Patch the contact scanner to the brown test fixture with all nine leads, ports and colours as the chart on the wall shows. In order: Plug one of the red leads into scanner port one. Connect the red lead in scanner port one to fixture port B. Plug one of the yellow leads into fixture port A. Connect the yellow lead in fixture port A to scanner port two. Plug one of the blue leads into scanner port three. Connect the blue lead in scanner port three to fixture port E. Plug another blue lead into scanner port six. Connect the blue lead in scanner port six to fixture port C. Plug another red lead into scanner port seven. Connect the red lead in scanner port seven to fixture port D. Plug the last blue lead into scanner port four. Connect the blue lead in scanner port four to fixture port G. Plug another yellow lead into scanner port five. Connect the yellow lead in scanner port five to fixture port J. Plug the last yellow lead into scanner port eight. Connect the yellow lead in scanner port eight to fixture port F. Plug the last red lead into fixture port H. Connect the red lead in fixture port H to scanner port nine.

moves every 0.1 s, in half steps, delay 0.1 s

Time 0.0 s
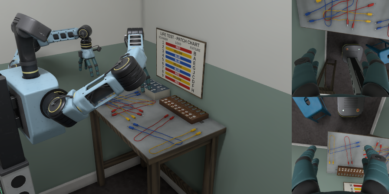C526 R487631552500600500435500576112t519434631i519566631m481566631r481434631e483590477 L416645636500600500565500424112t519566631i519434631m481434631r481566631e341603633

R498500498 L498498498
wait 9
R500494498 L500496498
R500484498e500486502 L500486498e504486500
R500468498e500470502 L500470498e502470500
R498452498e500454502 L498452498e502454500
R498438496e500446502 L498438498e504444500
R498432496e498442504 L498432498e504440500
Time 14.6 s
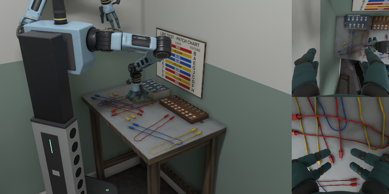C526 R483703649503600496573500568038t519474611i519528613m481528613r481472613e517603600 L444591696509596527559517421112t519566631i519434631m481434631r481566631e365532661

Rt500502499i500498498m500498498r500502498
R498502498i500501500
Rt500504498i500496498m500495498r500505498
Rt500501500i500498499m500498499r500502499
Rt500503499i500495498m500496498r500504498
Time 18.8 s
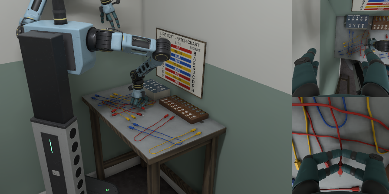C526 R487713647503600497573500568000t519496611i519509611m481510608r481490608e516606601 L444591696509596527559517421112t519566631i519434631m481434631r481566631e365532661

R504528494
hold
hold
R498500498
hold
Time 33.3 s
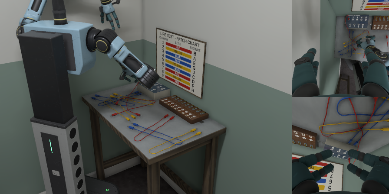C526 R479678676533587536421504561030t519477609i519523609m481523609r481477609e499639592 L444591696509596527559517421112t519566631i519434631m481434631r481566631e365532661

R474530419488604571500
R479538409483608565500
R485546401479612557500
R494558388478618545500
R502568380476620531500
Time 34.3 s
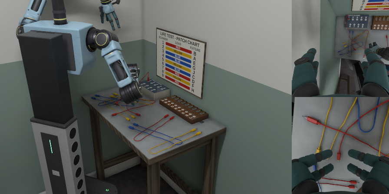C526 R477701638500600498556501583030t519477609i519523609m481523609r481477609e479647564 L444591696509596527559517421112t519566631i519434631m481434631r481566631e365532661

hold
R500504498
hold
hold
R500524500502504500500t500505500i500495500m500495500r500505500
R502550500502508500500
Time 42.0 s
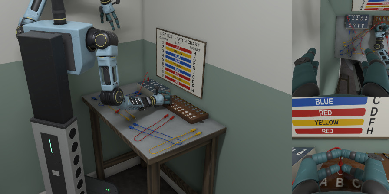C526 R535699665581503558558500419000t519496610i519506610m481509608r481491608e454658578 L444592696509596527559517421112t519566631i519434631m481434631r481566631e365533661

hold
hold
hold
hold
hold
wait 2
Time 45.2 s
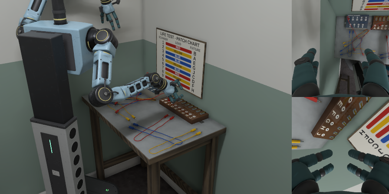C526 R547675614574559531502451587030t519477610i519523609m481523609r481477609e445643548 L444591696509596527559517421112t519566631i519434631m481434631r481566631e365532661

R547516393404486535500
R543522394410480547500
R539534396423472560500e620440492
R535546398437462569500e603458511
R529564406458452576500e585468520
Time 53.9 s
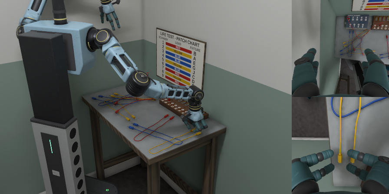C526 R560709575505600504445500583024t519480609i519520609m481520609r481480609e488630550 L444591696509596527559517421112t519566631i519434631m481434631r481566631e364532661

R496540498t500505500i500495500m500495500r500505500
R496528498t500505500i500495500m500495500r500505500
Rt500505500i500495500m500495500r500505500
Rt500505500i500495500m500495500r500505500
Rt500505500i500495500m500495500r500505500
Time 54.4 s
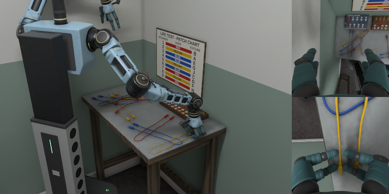C526 R560718575507600504448500586010t519488609i519513609m481513609r481487609e488633553 L444591696509596527559517421112t519566631i519434631m481434631r481566631e364532661

Rt500505500i500495500m500495500r500505500
Rt500505500i500495500m500501500r500500499
Rt500505500i500495500r500499499
Rt500506500i500495500
R498500500t500506499i500494499
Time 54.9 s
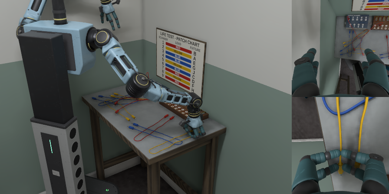C526 R560718575507600504448500586000t519494610i519508610m481511610r481489610e488633553 L444591696509596527559517421112t519566631i519434631m481434631r481566631e365532661

Rt500503496i500495496m500495497r500505497
Rt500504495i500493494m500493496r500507496
Rt500505495i500492494
R498500498t500505497i500494496m500496498r500504498
R498492498
R498480498
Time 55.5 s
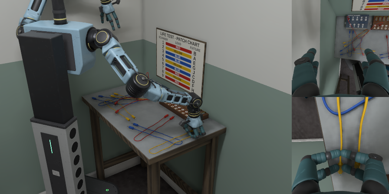C526 R560718575507600504448500586000t519495610i519508610m481510608r481490608e488633553 L444591696509596527559517421112t519566631i519434631m481434631r481566631e365532661

R498464500
R496452500
R496460500
R496474500t500505496i500493495m500498499r500502499
hold
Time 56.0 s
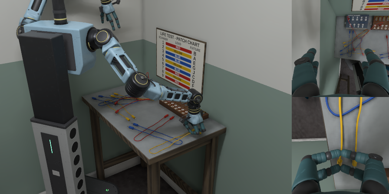C526 R560712575507600504448500586000t519495610i519508610m481507607r481493607e487631550 L444591696509596527559517421112t519566631i519434631m481434631r481566631e364532661

R500496500502500500500i500492494m500497498r500503498
Rt500506496i500491494m500497498r500503498
Rt500506495i500491493m500496498r500504498
Rt500507495i500490493
Ri500489492m500495497r500505497
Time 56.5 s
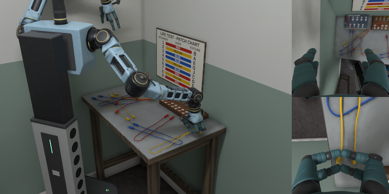C526 R560711575507600505448500586000t519495610i519508610m481506607r481494607e487630550 L444591696509596527559517421112t519566631i519434631m481434631r481566631e365532661

Rt500507494m500495496
R498496500t500506495i500490493m500496497r500504497
R498490500t500497498i500499496m500504500r500496500
R498482500t500487499i500511499m500513502r500487502
R496478498t500483499i500516499m500517502r500483502
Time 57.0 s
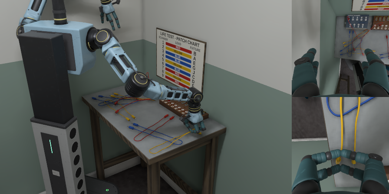C526 R560710575507600505448500586000t519495610i519507610m481506607r481494607e487630550 L444591696509596527559517421112t519566631i519434631m481434631r481566631e364532661

R496478498t500484500i500516500r500486502
R496480498t500492500i500509500m500508501
R498484500
hold
hold
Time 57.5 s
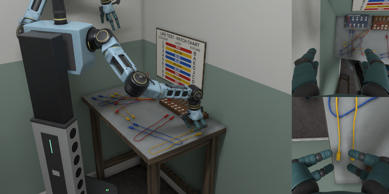C526 R560706575507600505448500586030t519477609i519523609m481523609r481477609e486629548 L444591696509596527559517421112t519566631i519434631m481434631r481566631e364532661

hold
R498522496500506500500t500505500i500495500m500495500r500505500
R498546494500512500500
R498560492498516500500t500505500m500495500r500505500
R498558494498516500500t500505500i500495500m500495500r500505500
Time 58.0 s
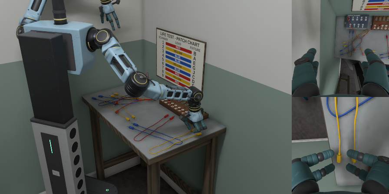C526 R560710574507600505451499587023t519481609i519520609m481519609r481481609e486630549 L444591696509596527559517421112t519566631i519434631m481434631r481566631e364532661

R498544496t500505500i500495500m500495500r500505500
R498530498500506498500t500505500i500495500m500495500r500505500
R498516498t500505500i500495500m500495500r500505500
Rt500505500i500495500m500495500r500505500
Rt500505500i500495500m500495500r500505500
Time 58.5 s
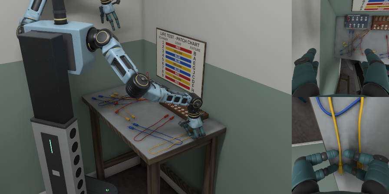C526 R560718574508600504457500590009t519488609i519513609m481513609r481487609e487633553 L444591696509596527559517421112t519566631i519434631m481434631r481566631e364532661

Rt500504501i500496501m500499500r500503500
Rt500504501i500496501m500501500r500499500
Rt500505500i500496500
Rt500505500i500495500
Rt500505500i500495500
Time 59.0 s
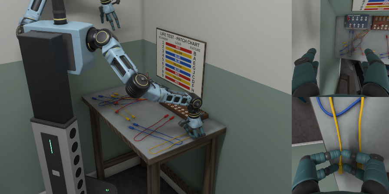C526 R560718574508600503457500590000t519494609i519509609m481512610r481488609e487633553 L444591696509596527559517421112t519566631i519434631m481434631r481566631e365532661

Rt500502498i500496497m500495497r500504497
Rt500503497i500494496m500494497r500506497
Rm500494497r500506497
Ri500495497m500496498r500504498
R498492500
R498480500
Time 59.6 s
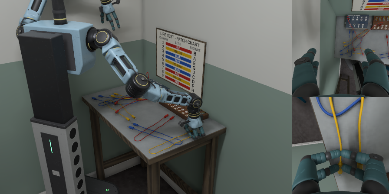C526 R560718574508600503457500590000t519495609i519508609m481510608r481490608e487633553 L444591696509596527559517421112t519566631i519434631m481434631r481566631e365532661

R498464500
R496452498
R496458498
hold
hold
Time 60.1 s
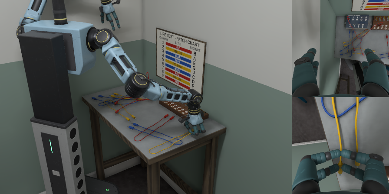C526 R560712574508600504457500590000t519495609i519508609m481510609r481490608e486631550 L444591696509596527559517421112t519566631i519434631m481434631r481566631e364532661

hold
hold
hold
hold
hold
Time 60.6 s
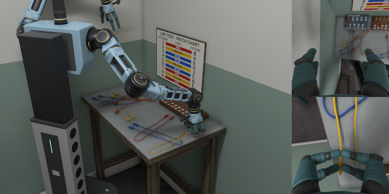C526 R560711574508600504457500590000t519495609i519508609m481510609r481490608e486631550 L444591696509596527559517421112t519566631i519434631m481434631r481566631e365532661

R498498500
hold
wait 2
R498488502502500498500
R498476508506498492500
R497448522515498479500
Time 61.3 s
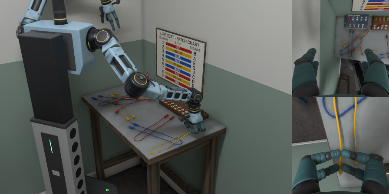C526 R560710574508600504457500590000t519495609i519508609m481510609r481490608e486631550 L444591696509596527559517421112t519566631i519434631m481434631r481566631e365532661

R494422540524494465500
R487402565529490446500
R480394583529484432500
R475396599514470423500
R476404609496456418500
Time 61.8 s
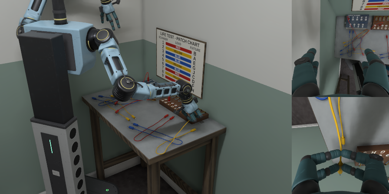C526 R559694585537591520451501587000t519495609i519508609m481510609r481490608e473632542 L444591696509596527559517421112t519566631i519434631m481434631r481566631e364532661

R478420611468438422500e450512495
R481438601448432429500
R486460571453448448500
R490478541472470469500
hold
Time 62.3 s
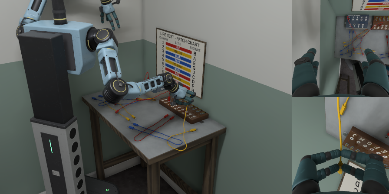C526 R556681604567571522432545558000t519495609i519508609m481510609r481490608e463633540 L444591696509596527559517421112t519566631i519434631m481434631r481566631e365532661

hold
hold
hold
hold
R495492520469476482500
R492484542438452463500
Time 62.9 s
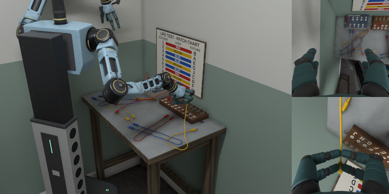C526 R556680605569569523432549555000t519495609i519508609m481510609r481490608e463634540 L444591696509596527559517421112t519566631i519434631m481434631r481566631e365532661

R489478561411434446500
R487476567403430441500
R485478569399430437500
R482478571399432435500
R476478571400434433500
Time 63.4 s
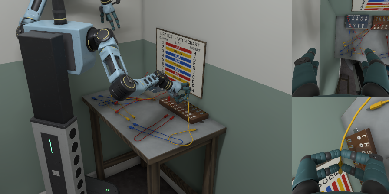C526 R555677616581556518445583492000t519495609i519508609m481510609r481490608e473630541 L444591696509596527559517421112t519566631i519434631m481434631r481566631e365532661

R470478574402436431500e572480528
R464480578406438429500
R458484584410440426500
R449488593418442424500
R439492603424444424500
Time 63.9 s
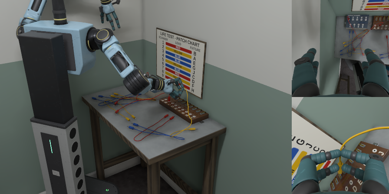C526 R549672631592528528504565424000t519495609i519508609m481510609r481490608e488626547 L444591696509596527559517421112t519566631i519434631m481434631r481566631e365532661

R428504616436452427500e521546567
R423516630451460434500e494576578
R427540640465474452500
R435562639476486469500
R450586619479494487500
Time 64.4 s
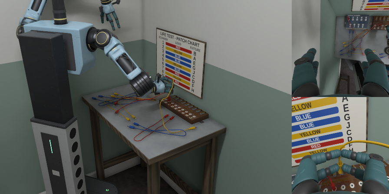C526 R536674655587500550549515414000t519495609i519508609m481510609r481490608e491636561 L444591696509596527559517421112t519566631i519434631m481434631r481566631e365532661

R462596588480500499500
R477584551482502505500
R487560525486502507500
R492534506
hold
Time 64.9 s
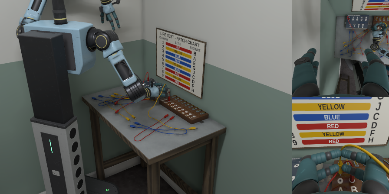C526 R530690672587502550550500413000t519495609i519508609m481510609r481490608e482650578 L444591696509596527559517421112t519566631i519434631m481434631r481566631e365532661

hold
hold
hold
hold
R504504502496500504500
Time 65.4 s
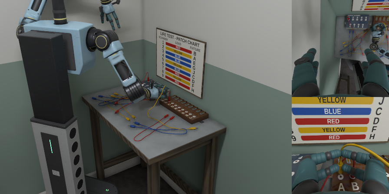C526 R529692672587504550550500413000t519495609i519508609m481510609r481490608e482650579 L444591696509596527559517421112t519566631i519434631m481434631r481566631e365532661

R508510504494500508500
R506516504494500508500
R502516502496500506500
R500514500496500506500
R498510500496500508500
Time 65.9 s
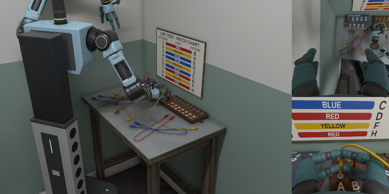C526 R531695672586509550550499413000t519495609i519508609m481510609r481490608e482651579 L444591696509596527559517421112t519566631i519434631m481434631r481566631e365532661

R500506500493500512500
R500504500493500512500
R500504500495500510500r500504498
R498502500496500506500t500504497i500494496m500495497r500505497
Rr500506497
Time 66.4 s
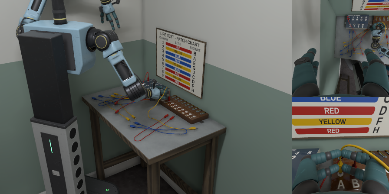C526 R531696673585517549550500413000t519495609i519508609m481510609r481490609e482650579 L444591696509596527559517421112t519566631i519434631m481434631r481566631e365532661

Rt500505496i500493495m500494496r500506496
Rr500507496
Ri500492494m500493495r500507495
Rt500506496i500491494m500492495r500508495
Rm500492494r500508494
Rt500507495i500490493m500491493r500509493
Rr500510493
Ri500489492m500490492
Rt500507494m500489492r500511492
R498504498t500508494i500488491r500511491
R498508498m500488491r500512491
R498512498t500508493i500487490m500488490r500512490
R498516498t500509493m500487490r500513490
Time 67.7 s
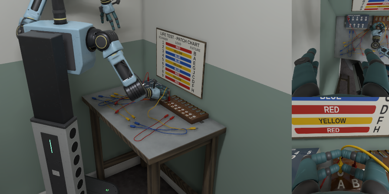C526 R531697673585518549550499413000t519495609i519507609m481510609r481490609e483650579 L444591696509596527559517421112t519566631i519434631m481434631r481566631e365532661

R498516498t500509492i500486489m500487489r500513489
R496518498i500486488m500486489r500514489
R496520498t500510492m500486488r500514488
R498522498t500510491i500485487r500515487
R498520500m500485487
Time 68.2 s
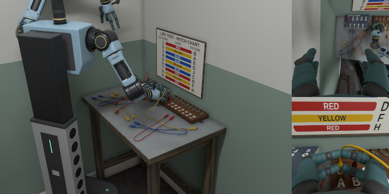C526 R531699673585518549550500413000t519495609i519507609m481509609r481490609e482651580 L443591696509596527559517421112t519566631i519434631m481434631r481566631e365532661

R496518498i500484486r500516487
Rt500511490m500484486r500516486
R500500500i500483485m500484485
hold
hold
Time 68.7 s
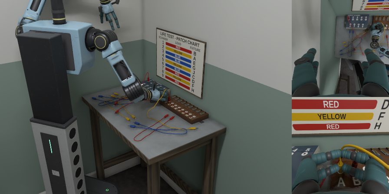C526 R531700673585518549550500413000t519496609i519507608m481509609r481491609e482651581 L443591696509596527559517421112t519566631i519434631m481434631r481566631e365532661

hold
hold
hold
R490500495m500484486
R479496487504500500500t500504494i500491491m500490491r500510491
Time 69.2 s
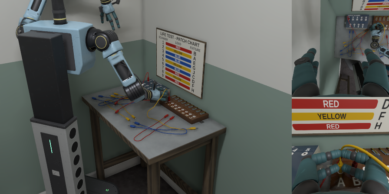C526 R531699673585519549550499413000t519496609i519507608m481509608r481491608e482651580 L444591696509596527559517421112t519566631i519434631m481434631r481566631e365532661

R459484474508500502500t500492499i500505498m500503498r500497498
R434468457512500505500t500483500i500515500m500512500r500488500
R421436436522508509500t500483502i500518502m500514501r500486501
R424408420535516514500t500488501i500514502
R453390406551534523500
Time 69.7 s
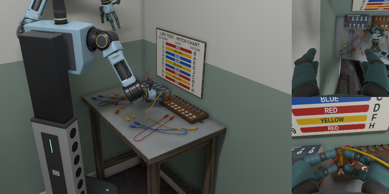C526 R523695667585518550549506413019t519482609i519517608m481517608r481483608e481649573 L444591696509596527559517421112t519566631i519434631m481434631r481566631e364532661

R487388399564548531500
R521400397572564538500i500502500
R545418396578572542500i500500501
R557442395580578544500i500499500
R565458395580582544500
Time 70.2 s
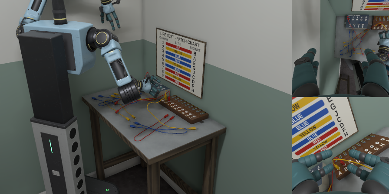C526 R521676648593523529515550415032t519477609i519524609m481523609r481477609e476644558 L444591696509596527559517421112t519566631i519434631m481434631r481566631e365532661

R567476394580584542500
R567486396580586540500e430528510
R565496397580588536500
R561504397582588534500
R557510399582590534500
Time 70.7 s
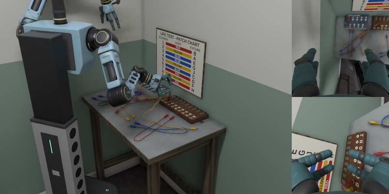C526 R535671627589545495457582462031t519477609i519523609m481523609r481477609e464648556 L444591696509596527559517421112t519566631i519434631m481434631r481566631e365532661

R555518399582592532500
R553526401578592532500
R549536403576594534500
R545550408570592536500
R542564414566592541500
